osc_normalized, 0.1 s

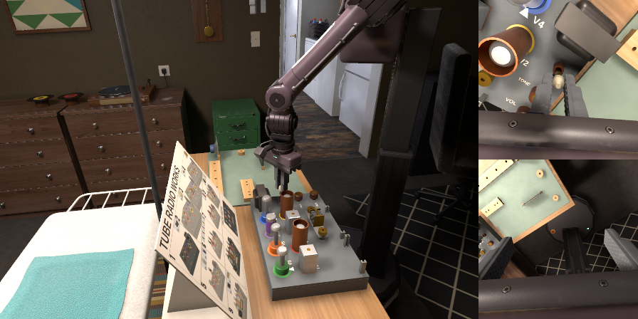R 435 88 574, 0 0 -100, 0 -100 0, 110. L 228 508 104, 0 0 -100, 85 -53 0, 13. Base. Camera 41 1250 595, 35 -81 -46, -93 -38 -5

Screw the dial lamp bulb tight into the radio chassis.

[0.000, 0.000, 0.000, 0.000, 0.000, 0.000, -1.00, -0.001, 0.001, -0.006, 0.000, 0.000, 0.000, 0.77, 0.000, 0.000, 0.000]
